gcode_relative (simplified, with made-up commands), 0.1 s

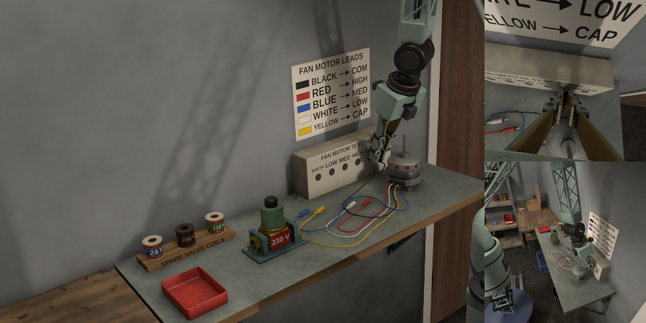R 698 -293 82, 39 0 -92, 0 -100 0, 11. Base. Camera -372 822 697, 80 -48 -37, -54 -83 -10

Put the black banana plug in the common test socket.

G91 G1 X3.7 Y-0.3 Z0.8 A0.0 B0.0 C0.0 S0.0
